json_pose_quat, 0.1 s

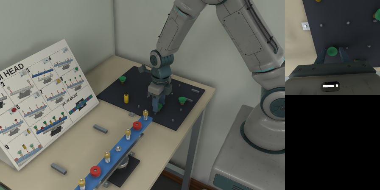R 471 -27 28, -1 0 -100, 0 -100 0, 46. Base. Camera 97 761 738, 40 -69 -60, -86 -51 2
{"arm": {"position": [0.471, -0.027, 0.028], "rotation": [0.001, -1.000, 0.001, 0.004], "gripper": 0.046}, "base": [0.000, 0.000, 0.000]}

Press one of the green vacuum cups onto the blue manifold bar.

{"arm": {"position": [0.471, -0.028, 0.025], "rotation": [0.002, -1.000, 0.001, 0.003]}}
